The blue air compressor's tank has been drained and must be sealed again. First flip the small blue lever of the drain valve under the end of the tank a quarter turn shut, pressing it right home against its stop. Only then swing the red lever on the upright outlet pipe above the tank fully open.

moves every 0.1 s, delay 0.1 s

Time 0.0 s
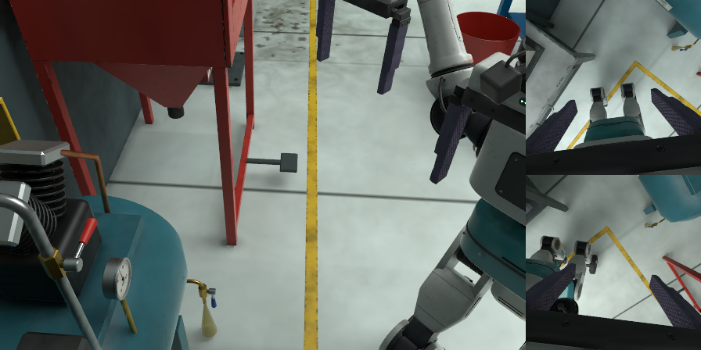C544 R539612428500600500435501576128e576580483 L569608346500600500434500576128e632577328

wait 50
R500501500 L500501500
R500505500e500505500 L500505500e500505500
R500511500e500511500 L500511500e500511500
R500516500e500516500 L500516500e500517501
R500520500e500520500 L500520500e500520500
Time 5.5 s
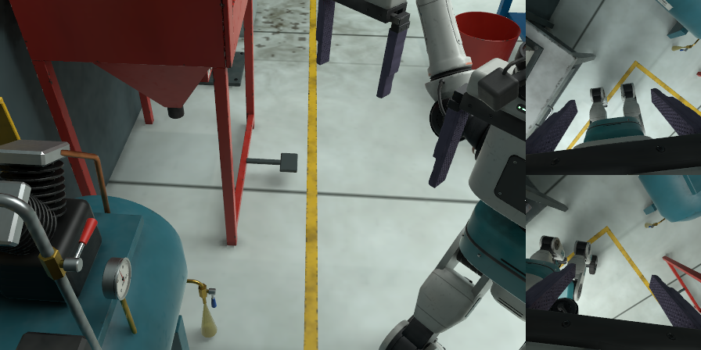C544 R539614428500600500434501576128e576582483 L569611346500600500434500576128e632579328

R500524500e499522501 L500524500e501521498
R500525500e499522502 L500525500e501521496
R500523500e499521502 L500523500e501520497
R500519500e500519500 L500519500e500519500
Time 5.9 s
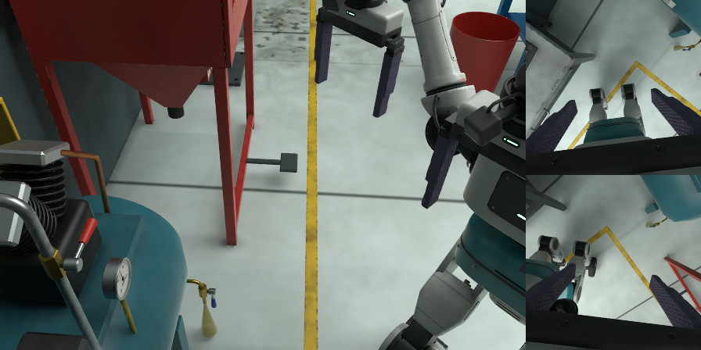C544 R539625428500600500435501576128e575592484 L568621346500600500434500576128e633588327

R500518500e500519500 L500518500e500519500
R500518500e500519499 L500518500e500519500
R500520500e500519500 L500520499e501519500
R500519500e500519499 L500519500e500519501
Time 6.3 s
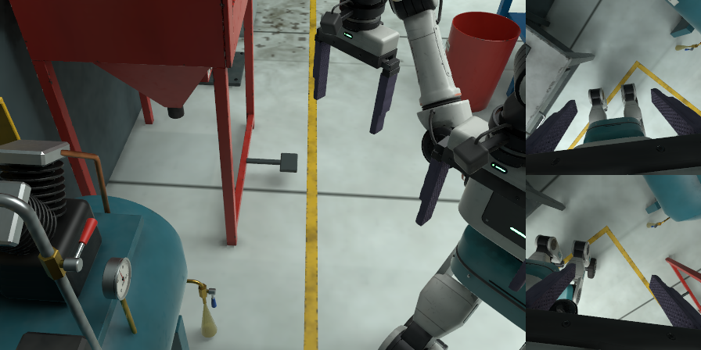C544 R539633428500600499435501576128e575601484 L568630346500600500435500576128e633597327

R500519500e500520500 L500519500e500520500
R500519500e500519499 L500519500e500520500
R500519500e500519500 L500520500e500520500
R500519500e500519500 L500520500e500520500
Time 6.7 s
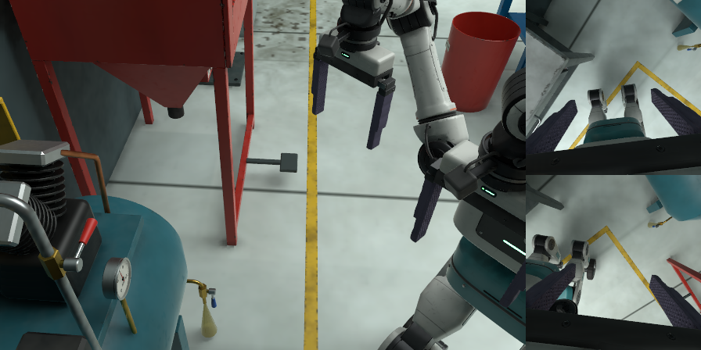C544 R539642428500600500434501576128e575609484 L568639346500600500434500576128e633605327

R500520500e500520500 L500519500e500520500
R500520500e500520500 L500519500e500520500
R500520500e500520500 L500520500e500520500
R500519500e500520500 L500520500e500520500
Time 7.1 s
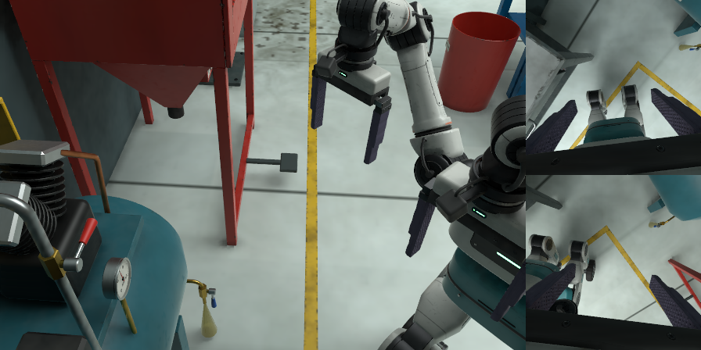C544 R539651428500600500435501576128e575618484 L568648346500600500434500576128e633614327

R500519500e500519499 L500519500e500520501
R500518500e501519499 L500517500e500520502
R500514500e501517497 L500514500e498520505
R500509500e501512497 L500509500e498514504
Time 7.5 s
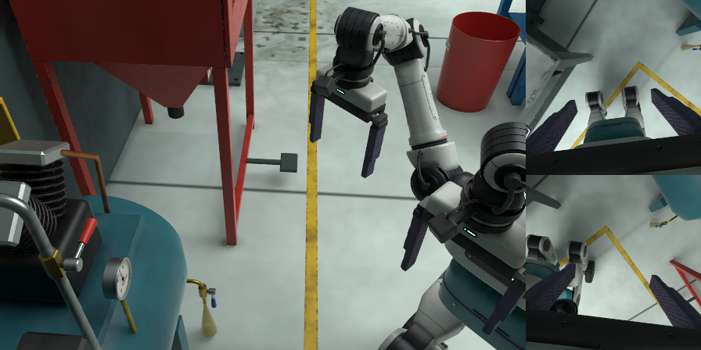C544 R539660428500600499435501576128e575627484 L568656346500600500434500576128e633623327

hold
hold
L500501500
hold
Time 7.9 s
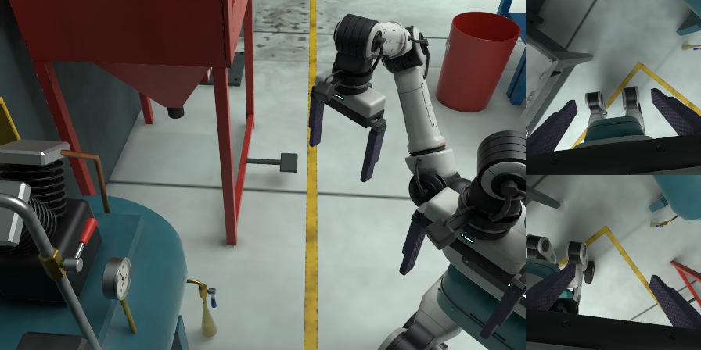C544 R539662428500600500434501576128e576630483 L568658346500600500435500576128e632627329

hold
hold
hold
hold
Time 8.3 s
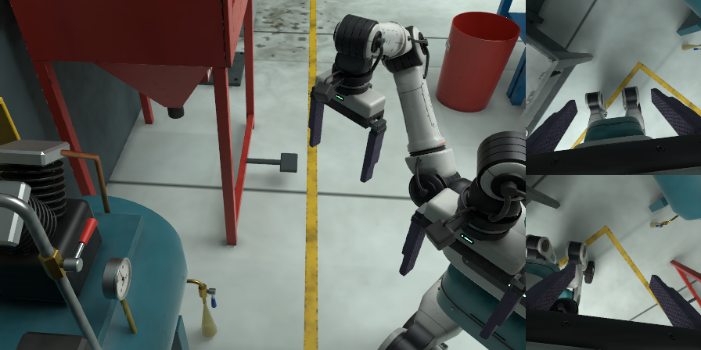C544 R539662428500600500435501576128e576630483 L568658346500600500434500576128e632627328

hold
hold
hold
R493513499497502501460e488514511
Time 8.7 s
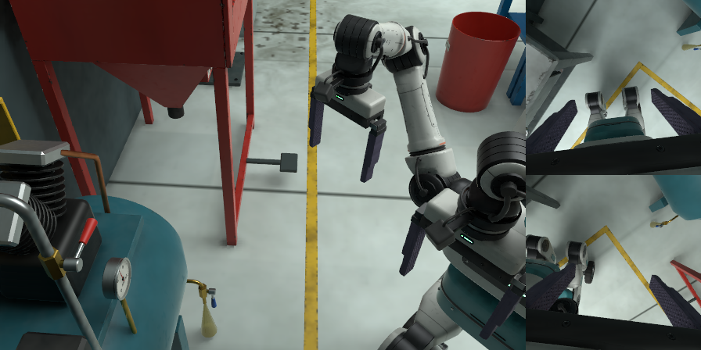C544 R539662428500600500435501576128e576630483 L568658346500600500434500576128e632627328

R486526498493504502460e481527521
R480536499490506502460e485532526
R478540499489507503500e492534527
R476544499488507503460e491540527
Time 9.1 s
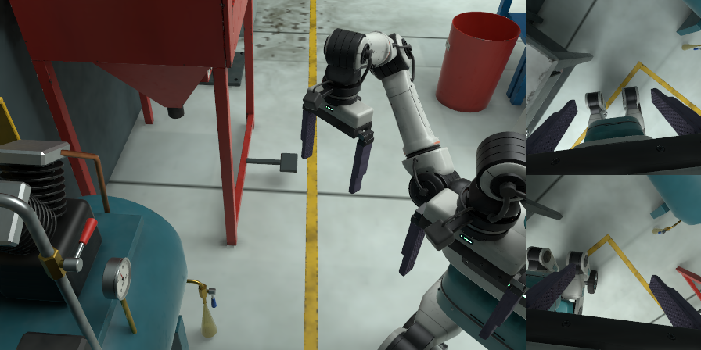C544 R534672428498600490439506579127e570639491 L568658346500600500435500576128e632627328

R476545499488508503460e489547526
R476545500488508503460e491549523
R476545500489508503460e501542520
R476546501489509503460
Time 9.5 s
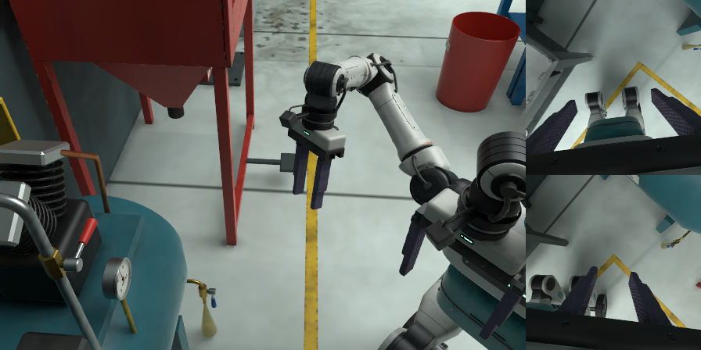C544 R523692427492596472448520583047e566660502 L568658346500600500434500576128e632627328

R477546502490509502474
R477546504490509501500
R478546505490510501500
R478546506491511502500
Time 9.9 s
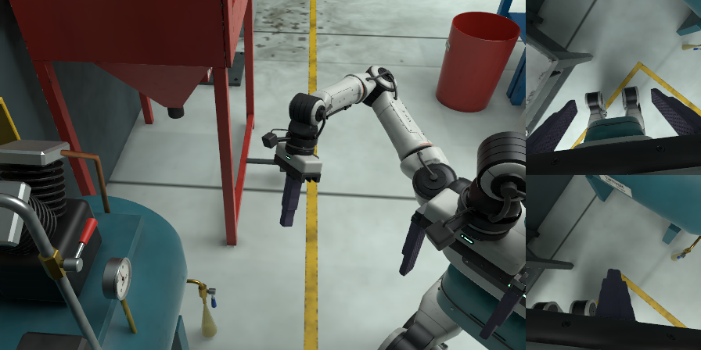C544 R512712427485590458459533585000e573670509 L568658346500600500434500576128e632627328

R478546506491511502500
R478546507491511501500
R478546508492511500500
R478547509493511500500
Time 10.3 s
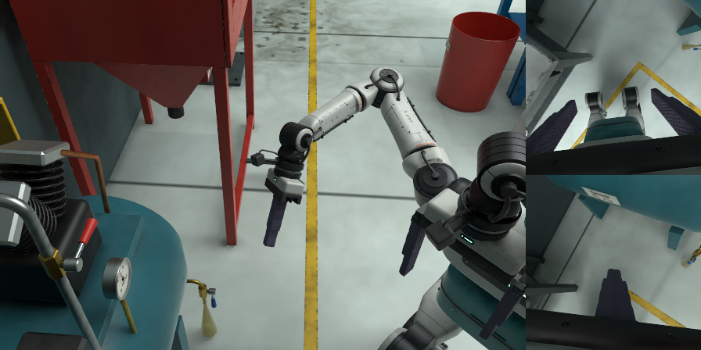C544 R503733429476582448472545585000e577672511 L568658346500600500434500576128e632627328

R479547510493512500500
R480547511494513500500
R480548511495513500500
R481548512495513500500
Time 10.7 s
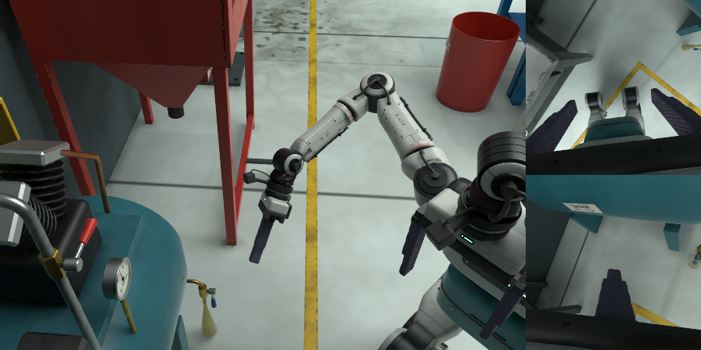C544 R493754432467576444487555582000e573676510 L568658346500600500434500576128e632627328

R481548513496513500500
R481549514498514500500
R482550514499514500500e476519491
R484550514499514500500
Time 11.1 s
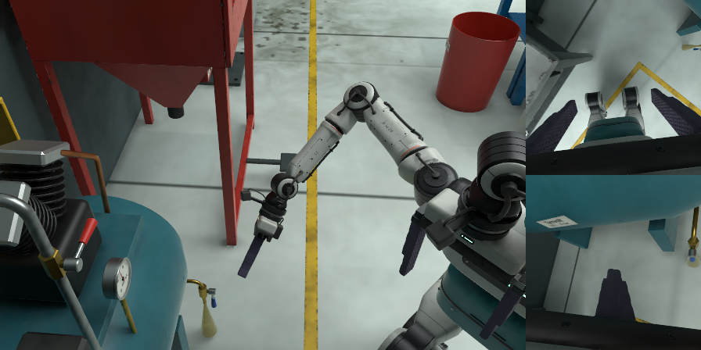C544 R485775436457572447503560580000e564682507 L568658346500600500434500576128e632627328

R483549514500514500500
R484550515502515500500
R485552515503515500500
R486554516505515500500
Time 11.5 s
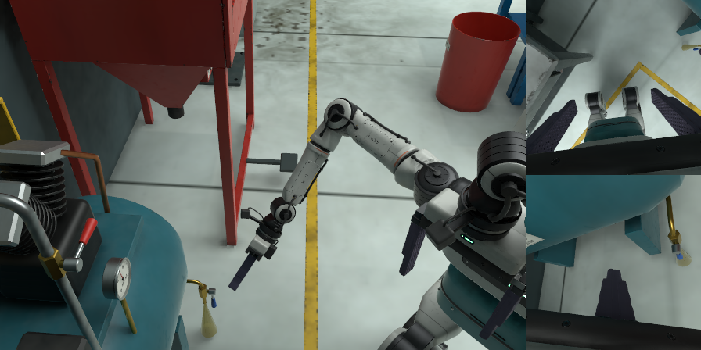C544 R478797441446572456519561577000e551689500 L568658346500600500434500576128e632627328

R486552515507515501500
R489550514508515502500
R490546512508514503500
R492538510508511502500
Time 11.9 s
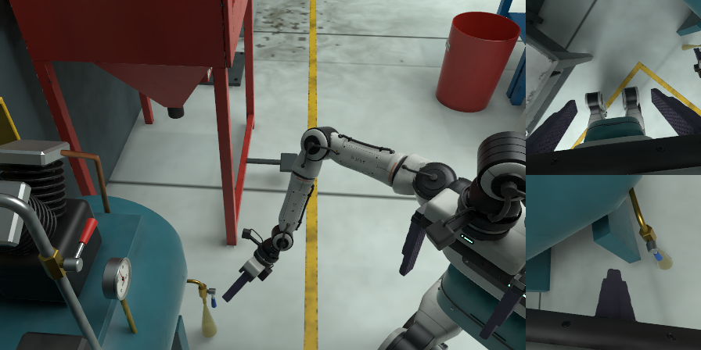C544 R471819446437574475535555576000e536701485 L568658346500600500434500576128e632627328

R495529507507509501500
R498516505
R499505502502502500500
hold
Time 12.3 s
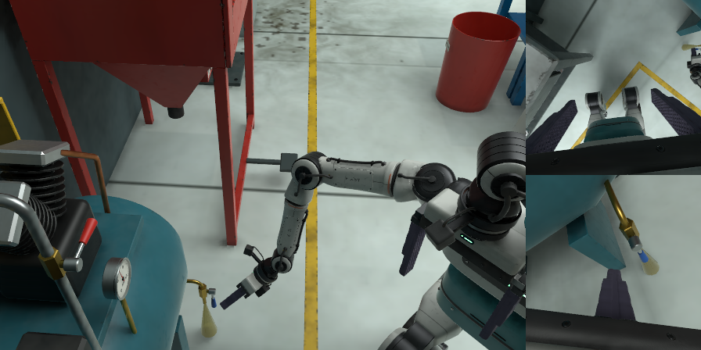C544 R469831449433573489543550576000e531711474 L568658346500600500434500576128e632627328

R501500500500500500500
R501500500
hold
hold
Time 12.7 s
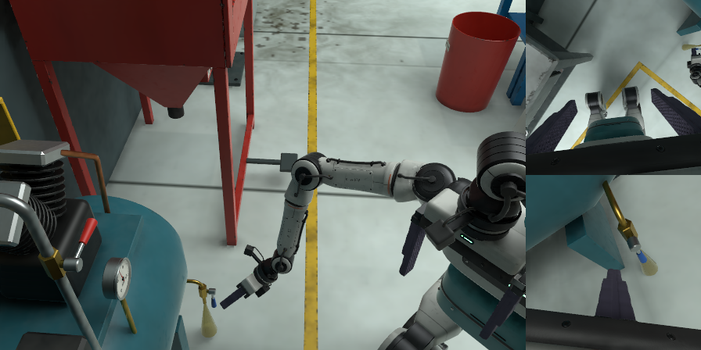C544 R469831450433573490543549576000e531711474 L568658346500600500434500576128e632627328

hold
hold
hold
hold
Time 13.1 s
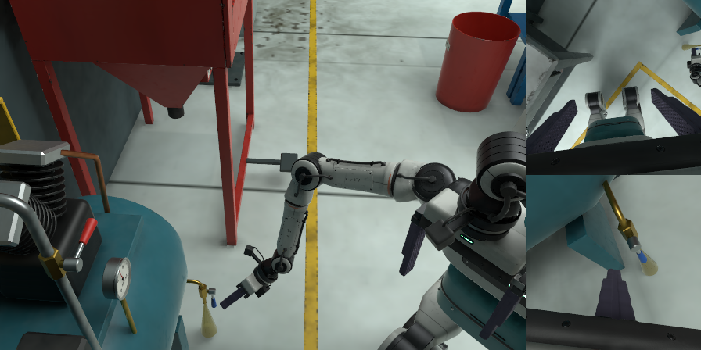C544 R469831450433573490543549576000e531711474 L568658346500600500434500576128e632627328

hold
hold
hold
hold
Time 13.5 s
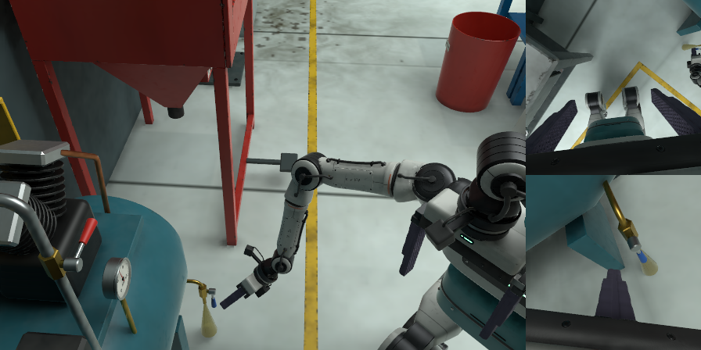C544 R469831449433573490543549576000e531711474 L568658346500600500434500576128e632627328

hold
R497512503503504501500
R495524507506507503500
R494530507508508503500
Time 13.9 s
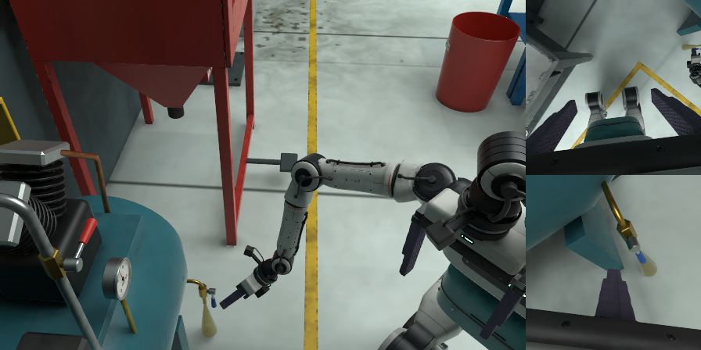C544 R468833450432573493544548575000e531713472 L569658346500600500434500576128e632627328

R491530508509508503500
R486529506506505502500
R481527505502502501500
R482522507
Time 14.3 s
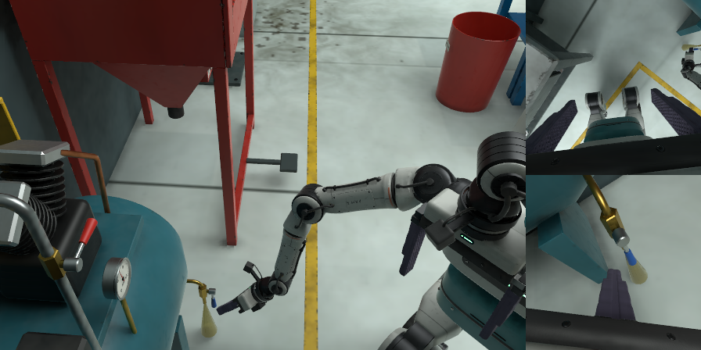C544 R464847453429570507550542576000e532728458 L568658346500600500434500576128e632627328

R486516509
R493510516
R500506521
R503502523
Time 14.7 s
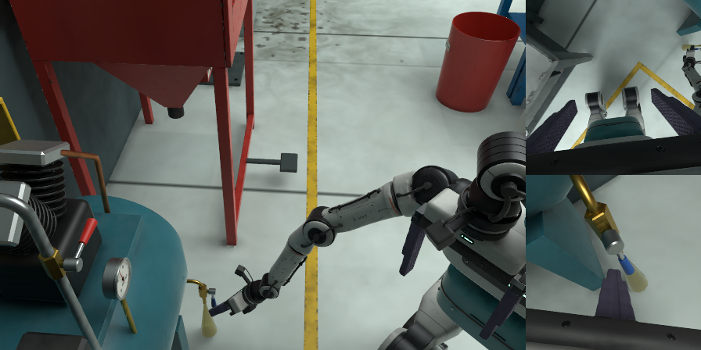C544 R458854458429570508550542575000e539740451 L568658346500600500434500576128e632627328

R506499529
R507494528
R507489526
R505485523
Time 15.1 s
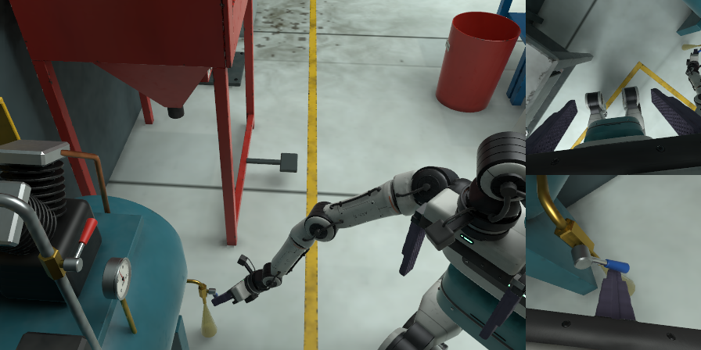C544 R459853467429570507550543576000e540739457 L568659346500600500434500576128e632627328

R504481521
R503478517
R501476513
R500476509
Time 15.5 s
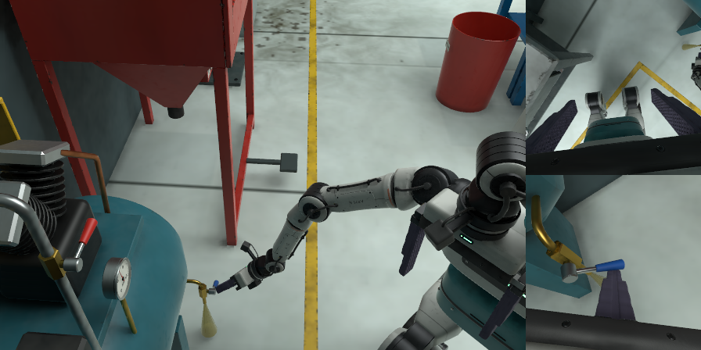C544 R462847475429570507550542575000e536729466 L568659346500600500434500576128e632627328

R499477507
R498480504
R497484501 L501500500
R497489500
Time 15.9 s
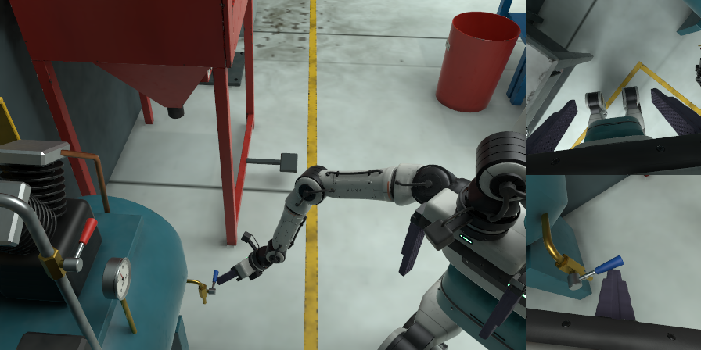C544 R463839478430571508551542576000e534720472 L568659346500600500434500576128e632627328

hold
R497494500
hold
hold
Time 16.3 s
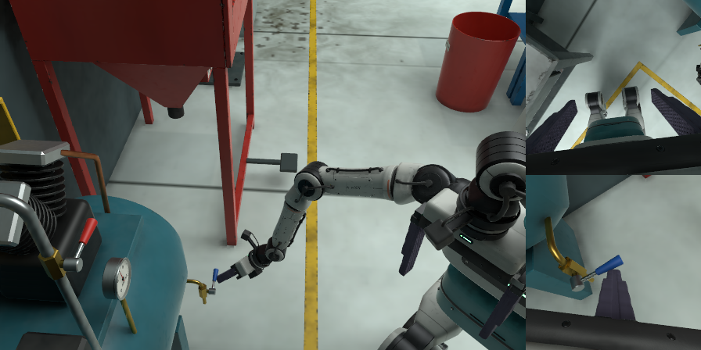C544 R463838478430571508551541575000e534718473 L568659346500600500434500576128e632627328

hold
hold
hold
R497492500
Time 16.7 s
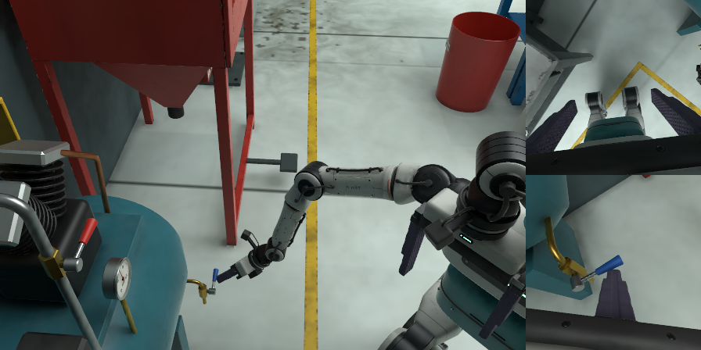C544 R463838478430571508551541575000e534718473 L568659346500600500434500576128e632627328

R497491500
R497491500
hold
hold
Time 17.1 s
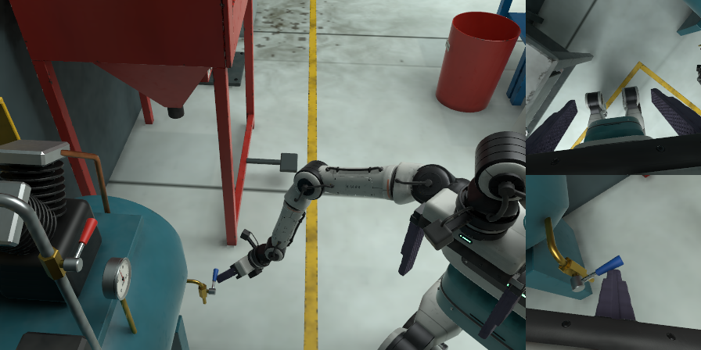C544 R463838478431572508551541575000e534718473 L568659346500600500434500576128e632627328

hold
hold
hold
R497488500
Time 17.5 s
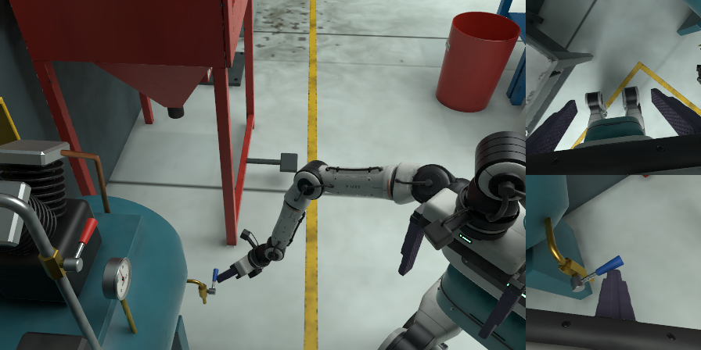C544 R463838478431572508551541575000e533718473 L568659346500600500434500576128e632627328

R498485500
R497485500
hold
hold
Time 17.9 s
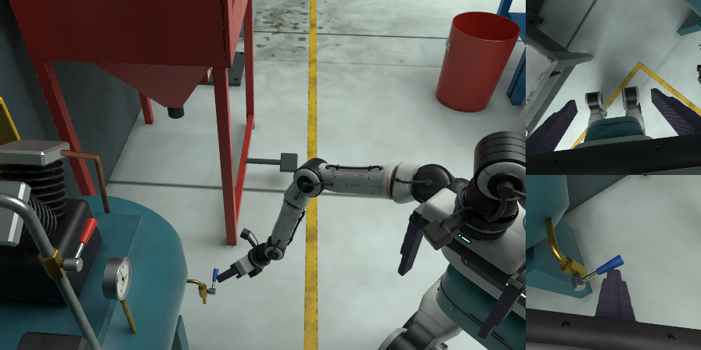C544 R463837478432573508552541575000e533716474 L568659347500600500434500576128e632627328

hold
hold
hold
hold
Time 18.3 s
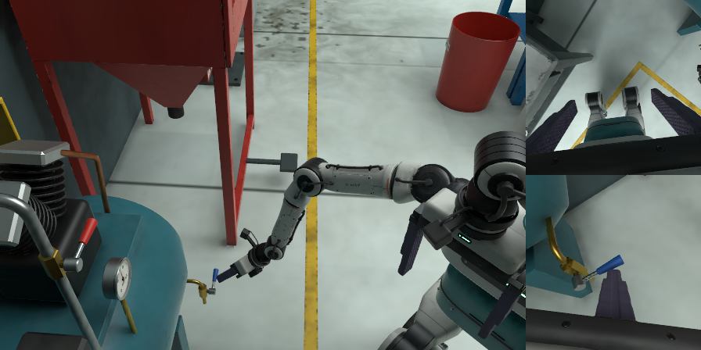C544 R463837478432573508552540575000e533716474 L568659347500600500434500576128e632627328

hold
hold
hold
hold
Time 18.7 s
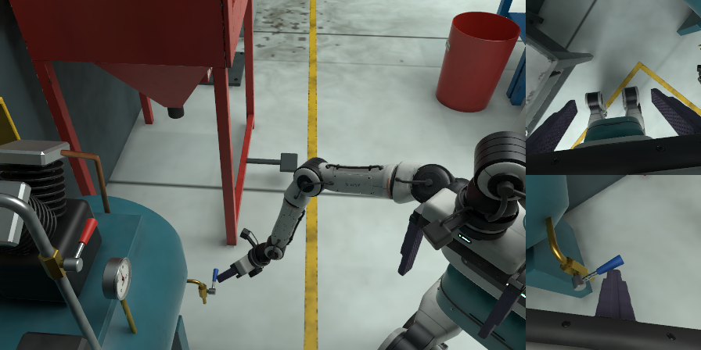C544 R463837478432573508552540575000e533716474 L568659347500600500434500576128e632627328

hold
hold
hold
hold
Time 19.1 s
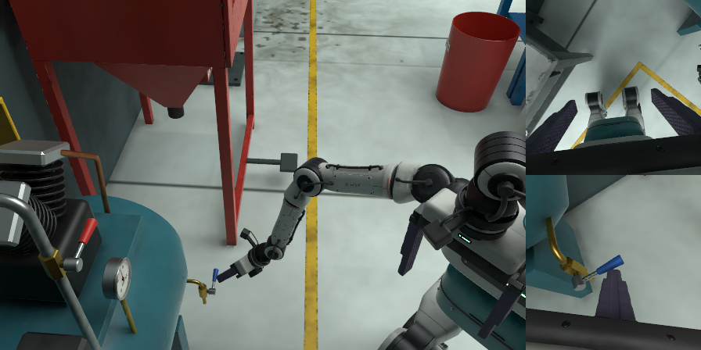C544 R464837478432573508552540575000e533716474 L568659347500600500434500576128e632627328

hold
hold
hold
hold
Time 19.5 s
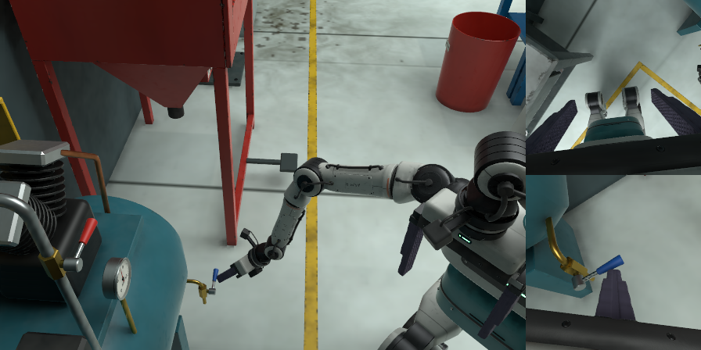C544 R464837478432573508552540575000e533716474 L568659347500600500434500576128e632627328

hold
hold
hold
hold
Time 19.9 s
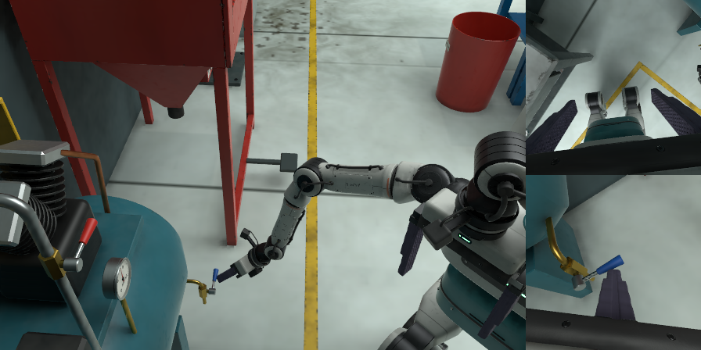C544 R464837478432573508552540575000e533716474 L568659347500600500434500576128e632627328

hold
hold
hold
hold
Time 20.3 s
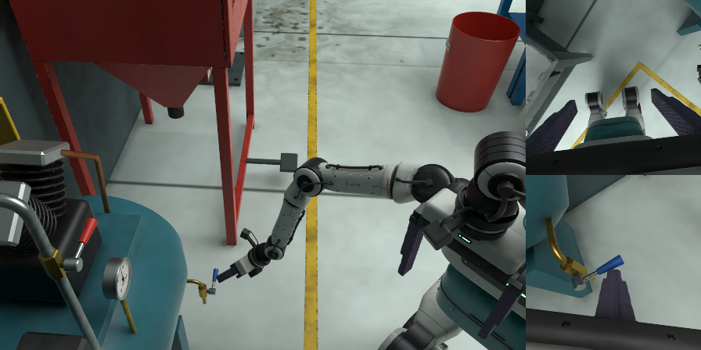C544 R464837478432573508552540575000e533716474 L568659347500600500434500576128e632627328

hold
hold
hold
hold
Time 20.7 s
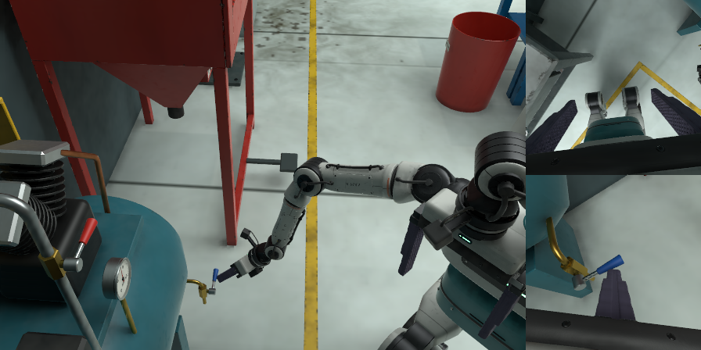C544 R464837478432573508552541575000e533716474 L568659347500600500434500576128e632627328

hold
hold
hold
hold
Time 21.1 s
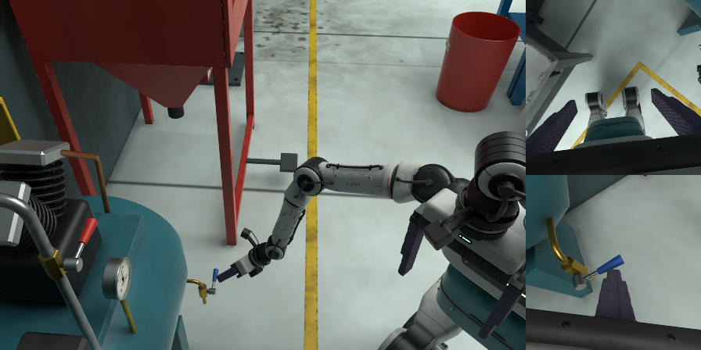C544 R464836478432573508552541575000e533716474 L568659347500600500434500576128e632627328

hold
hold
hold
hold
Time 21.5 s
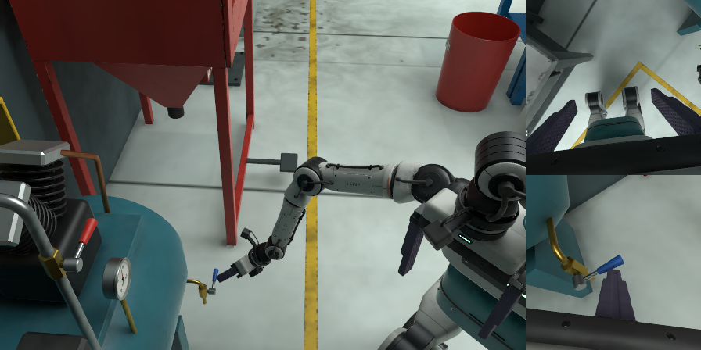C544 R464836478432573508552541575000e533716474 L568659346500600500434500576128e632627328

hold
hold
hold
hold
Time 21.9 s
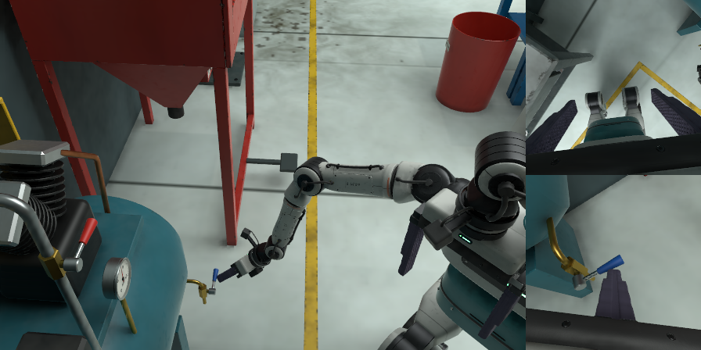C544 R464836478432573508552541575000e533716474 L568659346500600500434500576128e632627328

hold
hold
hold
hold
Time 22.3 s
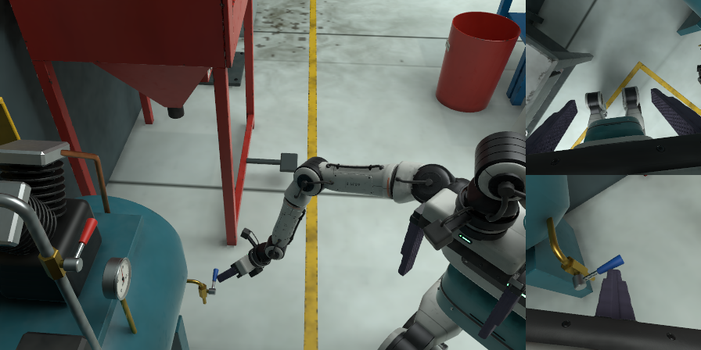C544 R464836478432573508552541575000e533716474 L568659346500600500434500576128e632627328

hold
hold
hold
hold
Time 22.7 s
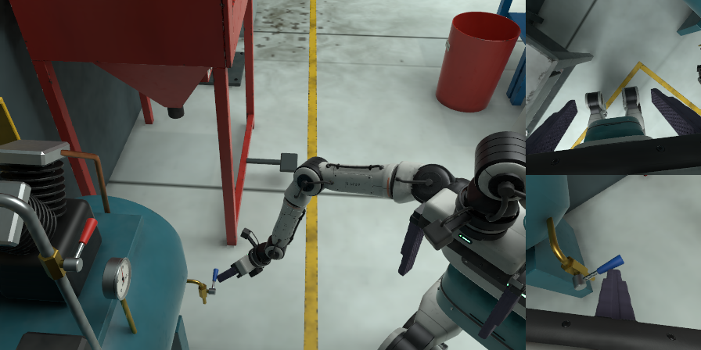C544 R464836478432573508552541575000e533716474 L568659346500600500434500576128e632627328

hold
hold
hold
hold
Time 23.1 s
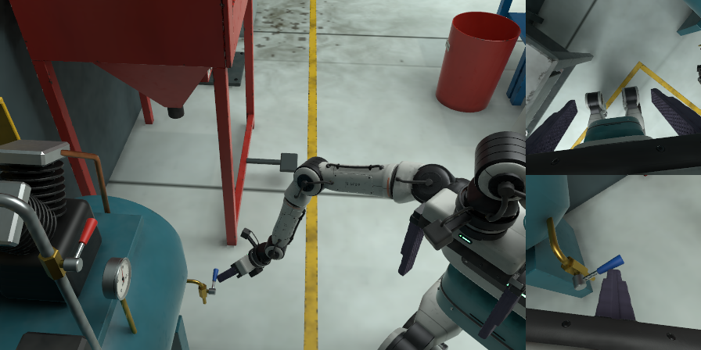C544 R464836478432573508552541575000e533716474 L568659346500600500434500576128e632627328

hold
hold
hold
hold
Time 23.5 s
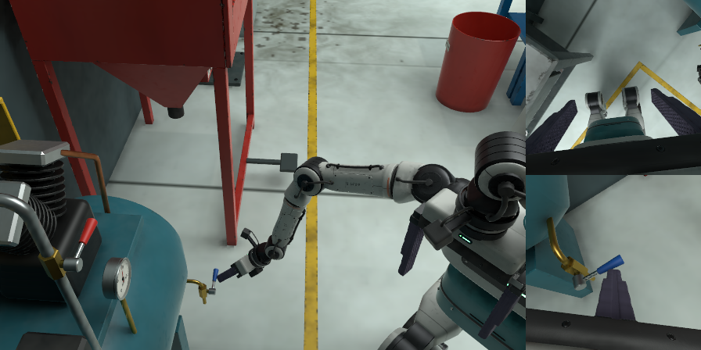C544 R464836478432573508552541575000e533716474 L568659346500600500434500576128e632627328

hold
hold
hold
hold
